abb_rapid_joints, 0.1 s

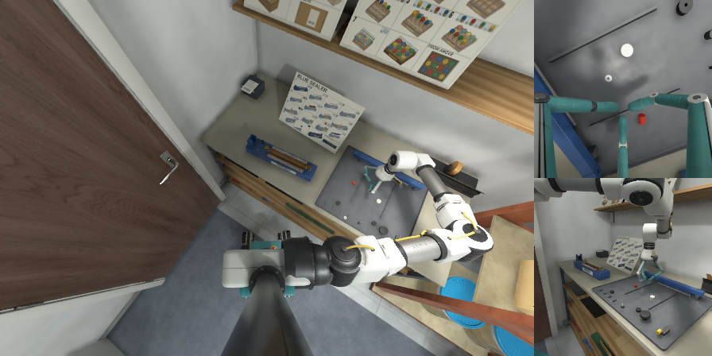R joints 64 87 -85 83 -88 69 84, 398 -578 44, -2 1 -100, -3 100 1, 19, tips 0 -15 166, 14 8 167, -14 8 166. Torso joints 403. Base. Camera 42 -14 1102, 36 0 -93, -3 -100 -1
MoveAbsJ [63.7,87.3,-85.0,83.5,-88.4,68.8,83.9], vmax, fine, tool0;
g_MoveTo 18.6;
Set_thumb [0.0,-14.9,166.3];
Set_index [14.0,7.9,166.5];
Set_middle [-14.1,8.0,166.4];
Set_torso [403.4];
Set_base [0.0,0.0,0.0];

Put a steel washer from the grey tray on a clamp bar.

MoveAbsJ [60.8,88.7,-86.4,78.9,-86.1,64.3,77.8], vmax, fine, tool0;
g_MoveTo 20.2;
Set_thumb [0.0,-16.2,167.2];
Set_index [14.5,8.6,167.5];
Set_middle [-14.6,7.7,167.3];
